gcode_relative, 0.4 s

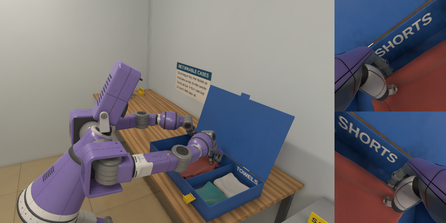R 739 -69 38, -12 0 -99, 99 -1 -12, 4, tips 16 39 123, 24 58 125, 6 58 125, -10 43 56. L 740 105 38, -12 0 -99, -99 0 12, 4, tips 16 -40 123, 25 -59 125, 6 -58 125, -10 -43 56. Base. Camera -75 -859 789, 47 80 -37, 87 -49 6

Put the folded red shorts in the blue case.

T1 G91 G1 X0.0 Y0.0 Z0.0 A0.0 B0.0 C0.0 S0.0
T1 M100 (index) 0.1 -1.0 0.0
T2 G91 G1 X1.3 Y0.1 Z-0.7 A0.0 B0.0 C0.0 S0.0
